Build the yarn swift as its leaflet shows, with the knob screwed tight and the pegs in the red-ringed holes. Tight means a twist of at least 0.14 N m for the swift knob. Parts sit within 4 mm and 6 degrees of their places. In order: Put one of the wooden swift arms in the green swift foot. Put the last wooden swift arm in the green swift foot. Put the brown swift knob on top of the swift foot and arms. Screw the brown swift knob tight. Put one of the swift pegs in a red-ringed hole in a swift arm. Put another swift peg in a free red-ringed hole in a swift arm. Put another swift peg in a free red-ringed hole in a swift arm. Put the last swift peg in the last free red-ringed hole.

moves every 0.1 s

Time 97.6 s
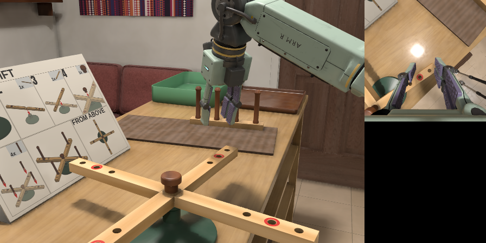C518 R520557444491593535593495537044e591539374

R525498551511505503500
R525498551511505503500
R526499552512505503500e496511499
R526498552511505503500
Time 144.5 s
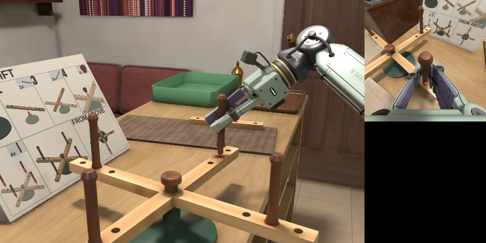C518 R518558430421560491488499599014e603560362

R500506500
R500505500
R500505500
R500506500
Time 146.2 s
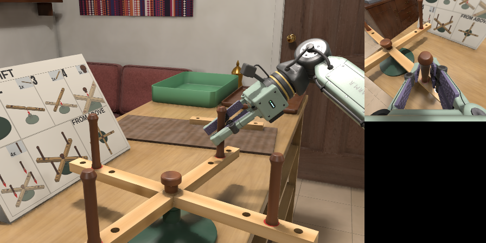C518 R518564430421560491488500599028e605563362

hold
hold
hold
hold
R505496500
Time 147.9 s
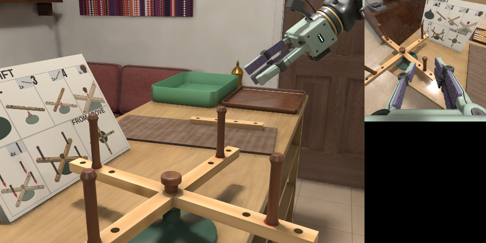C518 R539533433421560491489500599044e613539363

R500500499
hold
hold
hold
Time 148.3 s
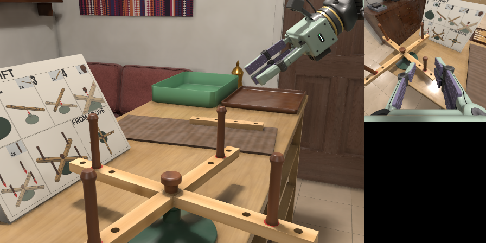C518 R539533432421560491488500599044e613540363

hold
hold
hold
hold
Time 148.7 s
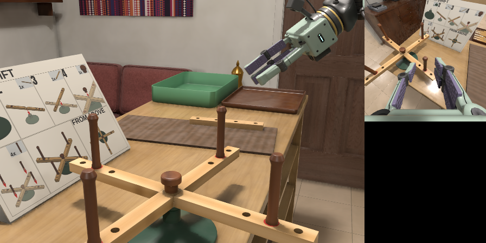C518 R539533432421560491488500599044e613540363

hold
hold
hold
hold
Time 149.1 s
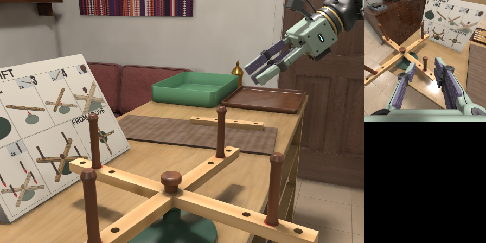C518 R539533432421560491488500599044e613540363

done
